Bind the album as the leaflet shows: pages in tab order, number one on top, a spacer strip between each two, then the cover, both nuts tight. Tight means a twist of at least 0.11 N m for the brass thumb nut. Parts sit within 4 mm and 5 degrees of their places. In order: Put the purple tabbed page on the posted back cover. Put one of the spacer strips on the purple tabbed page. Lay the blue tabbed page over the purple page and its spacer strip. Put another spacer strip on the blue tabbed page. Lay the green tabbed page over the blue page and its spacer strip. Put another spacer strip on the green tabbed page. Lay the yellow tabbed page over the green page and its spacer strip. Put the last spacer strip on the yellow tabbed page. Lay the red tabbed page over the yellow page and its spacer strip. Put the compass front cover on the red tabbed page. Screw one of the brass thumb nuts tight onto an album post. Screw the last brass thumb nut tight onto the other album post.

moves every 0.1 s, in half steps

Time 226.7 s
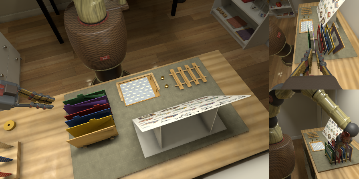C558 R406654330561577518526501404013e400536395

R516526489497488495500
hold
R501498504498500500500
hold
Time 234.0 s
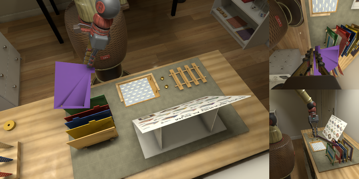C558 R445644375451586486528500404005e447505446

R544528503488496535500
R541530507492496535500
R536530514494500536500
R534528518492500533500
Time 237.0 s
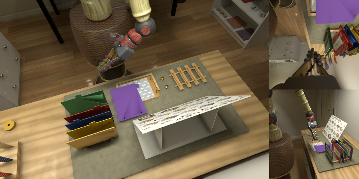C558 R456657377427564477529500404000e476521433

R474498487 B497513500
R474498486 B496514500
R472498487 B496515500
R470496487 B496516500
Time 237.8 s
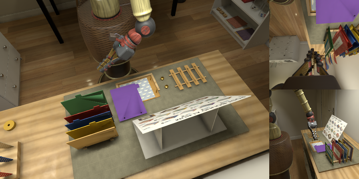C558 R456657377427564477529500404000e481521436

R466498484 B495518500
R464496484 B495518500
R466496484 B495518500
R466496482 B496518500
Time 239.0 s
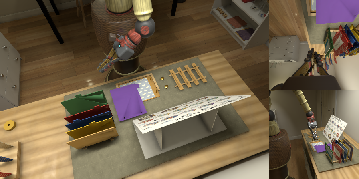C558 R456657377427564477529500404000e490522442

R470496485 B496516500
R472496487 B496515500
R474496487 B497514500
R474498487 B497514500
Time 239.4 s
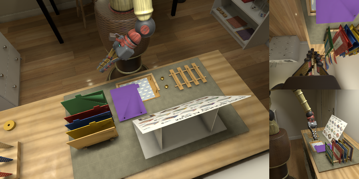C558 R456657377427564477529500404000e492522444

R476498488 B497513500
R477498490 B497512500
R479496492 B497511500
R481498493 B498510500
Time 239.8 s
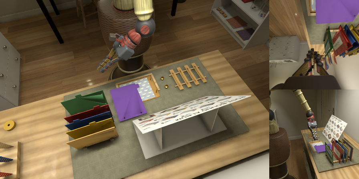C558 R456657377427564477529500404000e495523445

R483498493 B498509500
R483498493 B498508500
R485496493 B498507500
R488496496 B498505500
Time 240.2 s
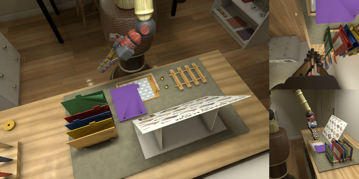C558 R456657377427564477529500404000e496523446

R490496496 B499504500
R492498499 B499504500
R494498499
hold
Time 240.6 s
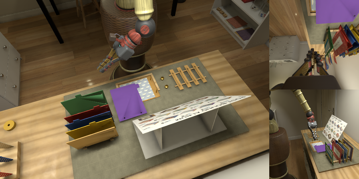C558 R456657377427564477529500404000e497523446

hold
hold
R500500500500500498540
R503502496501500492540
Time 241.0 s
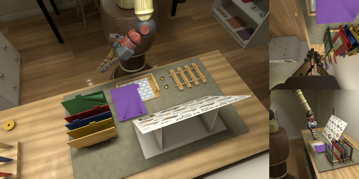C558 R456657377427565477529500404000e497523446

R510508488505500483540
R516514478508500475540
R519520471510500467540
R521522469510500463540
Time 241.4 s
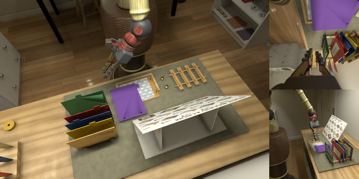C558 R460661373440578482529500404014e494521444

R522522467510500463534
R524520467510500463500
R524520467510500463500
R523520469510500463500
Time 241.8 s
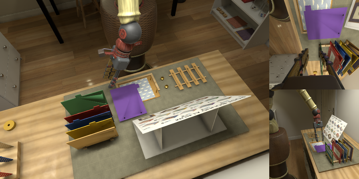C558 R465666366462592489529501404044e490520439

R521524469510500463500
R521526469509500461500
R521536469509500461500
R523546469510500463500
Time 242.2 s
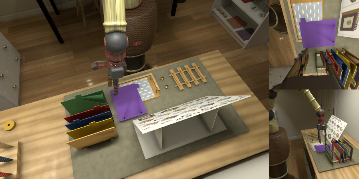C558 R469673359486599496529500404044e483523431

R523556473510500465500
R520556475510500467500
R514542486506500477500
R509522493502500486500
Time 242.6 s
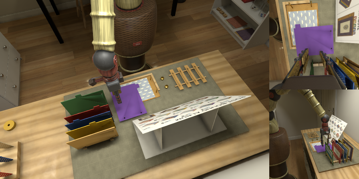C558 R473683354505600502529500404044e477533420

hold
hold
R503498505
hold
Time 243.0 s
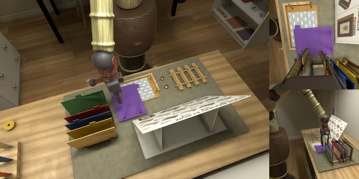C558 R473683354507600502529500404044e477534420

hold
hold
hold
R501498504
R501504504500498500500
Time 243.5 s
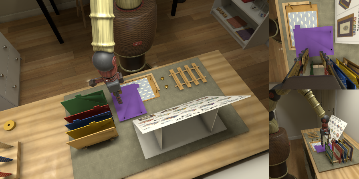C558 R473683354507600502529500404044e477534420

R503520505
R503532505500498500500
R505540507500498500500
R505538505500498500500
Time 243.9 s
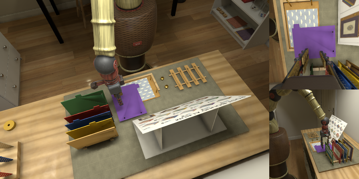C558 R474689355507600502530500405044e477538417

R505528507500498500500
R503512505
hold
hold
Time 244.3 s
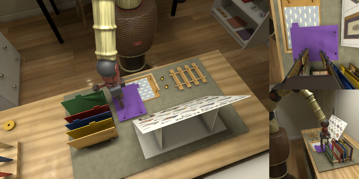C558 R474694355507600502531500405044e477540415

hold
hold
R502500502
R502504502
R502506502
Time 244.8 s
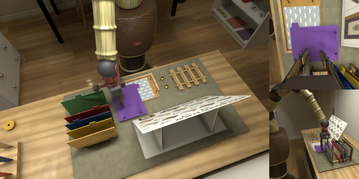C558 R475694355507600502531500405044e477541415

R502508502
R502508502
R502508502
R502496502
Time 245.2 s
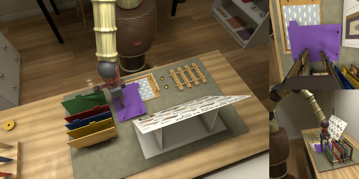C558 R475696355507600503531500405044e477542414

hold
hold
hold
hold
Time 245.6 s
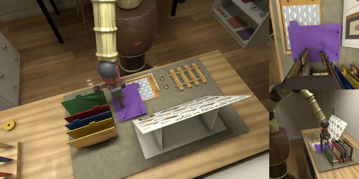C558 R475696355507600503531500405044e477542414

hold
hold
R502498502
R502500502
hold
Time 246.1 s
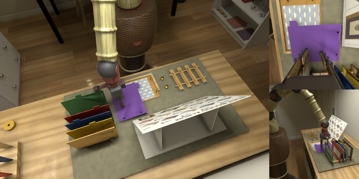C558 R475696355507600502531500405044e477542414

R501500504
R499500508
R497500516
R494500523
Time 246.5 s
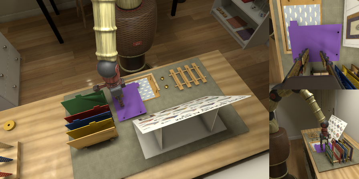C558 R474696356507600502531500405043e477541415

R493500527
R493500529
R493502529
R493502529
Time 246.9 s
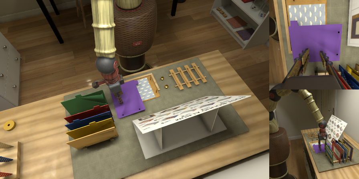C558 R473696361507600502531500405043e476540416

R493500529
R495502530
R495502530
R493502529
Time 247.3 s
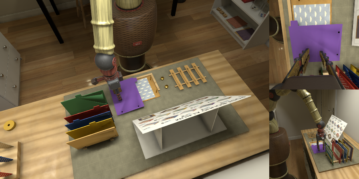C558 R471696366507600502531500405043e475538418

R493502529
R493502529
R493502531
R493502529
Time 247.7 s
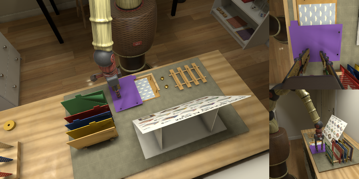C558 R469696370507600502531500405043e473537420

R495502532
R495502532
R495502532
R493502529
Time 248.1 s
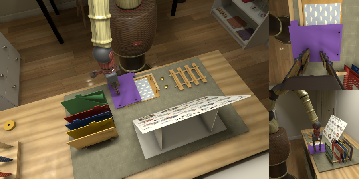C558 R468696375507600502531500405043e472535422

R493502529
R493502529
R495502530
R495502532
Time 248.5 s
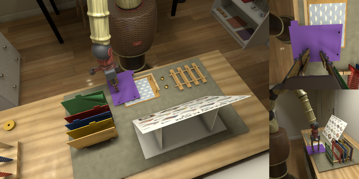C558 R467696380507600502531500405043e471534424

R495502530
R496502524
R497502518
hold
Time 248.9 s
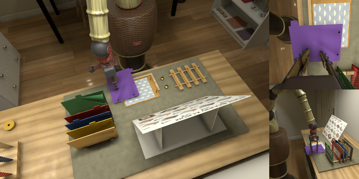C558 R465696383507600502531500405043e470533426

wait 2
R501500506
hold
R501494506
R501488506
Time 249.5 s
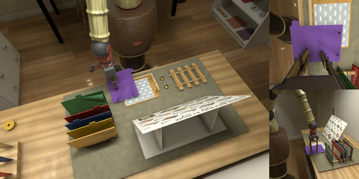C558 R465696383507600502531500405043e470533426

R501472504
R502456502
R502442500
R502442502
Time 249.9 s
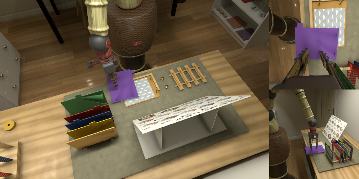C558 R466687383507600502531500405044e471528430

R502456502
R500474500
R502488502
hold
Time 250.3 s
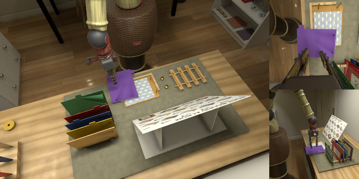C558 R466683383507600502531500405044e472524433

hold
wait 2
R499496504502504500474
R499496506504512499500
R498496510511530496500
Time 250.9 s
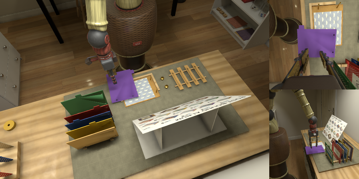C558 R465683384507600503528501404044e472524433

R499498516517546493500
R497496518522556491500
R499496520524558492500
R497494520526560492500
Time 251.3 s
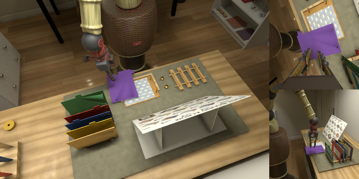C558 R465682387515598513493514401020e468526431

R498496522526562492500
R498496522526562492500
R498496522527560494500
R497494520527560494500
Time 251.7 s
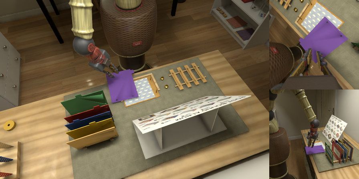C558 R464682391527594522455533417018e463529428

R497494520527560494500
R498496522529558495500
R498496522531558495500
R499496520531558495500
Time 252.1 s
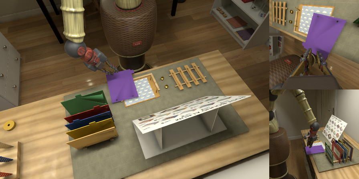C558 R464682394540588527428548450018e457532427

R499494520531558495500
R499494520532556493500
R499494520534556493500
R499496520536556494500
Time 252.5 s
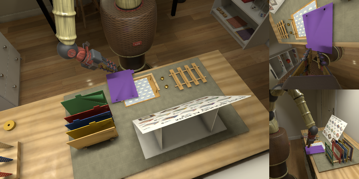C558 R463681397554580527419558493018e449536426

R498496522536554494500
R498496522536554492500
R498494522538554492500
R499494520538552492500
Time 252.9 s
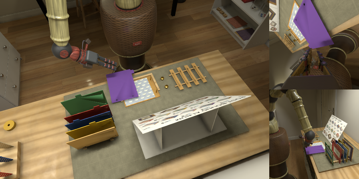C558 R462680401567570523427557538018e442540427

R499496518538550490500
R499500518540550491500
R497504516540550489500
R499506516541550487500
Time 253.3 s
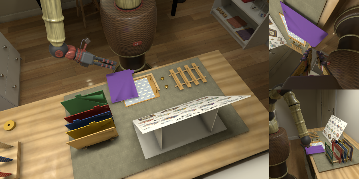C558 R462681404578560516450545574018e434545429

R499508516541548487500
R499510516543548485500
R500510514543546485500
R500510514543546483500
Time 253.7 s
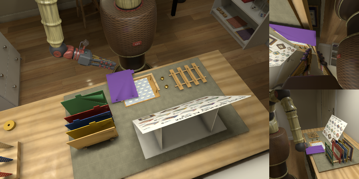C558 R461683407587549504483523596018e425552431

R500508514544546481500
R499510516544546479500
R499510516544544479500
R498510514544542477500
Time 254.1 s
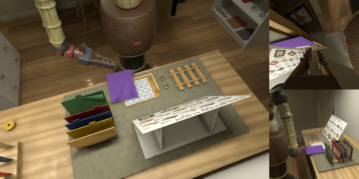C558 R461685409592537489515492599018e416559434

R500510514545542475500
R500510514543542473500
R499510516543540473500
R497510516543540471500
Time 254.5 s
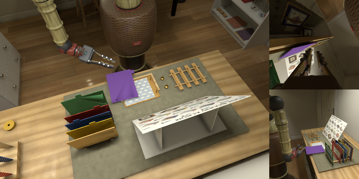C558 R460688411593526473536458583018e408567439

R498510514542540468500
R498510514542538467500
R498510514540536464500
R499510516539536462500
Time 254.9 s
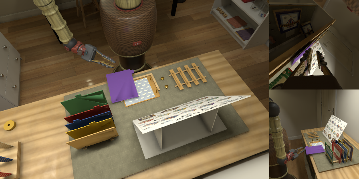C558 R459691414588516455541428556018e400576446

R499510516539536462500
R497510516539536460500
R496510512537534460500
R498512510534534457500
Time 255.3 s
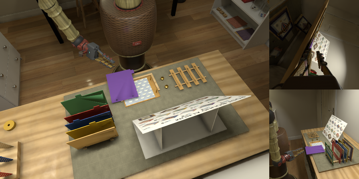C558 R458693416578507438528407524018e394585454

R501516506532532457500
R502524502527528460500
R503532496521522469500
R503530496511514482500
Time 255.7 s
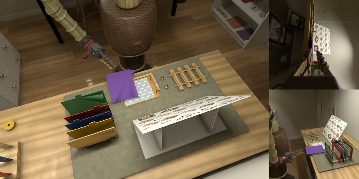C558 R458698416566501425504400502018e390597459

R502522498505506493500
R502510500
hold
R502498502500500500500
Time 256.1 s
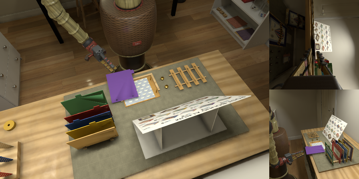C558 R458702416564500423500400500018e390601459

hold
hold
hold
R502496498500500500497
R503496494
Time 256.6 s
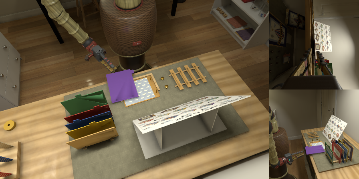C558 R458702416564500423500400500018e390601458

R506494489
R507494485498500500500
R507494483
R507494483
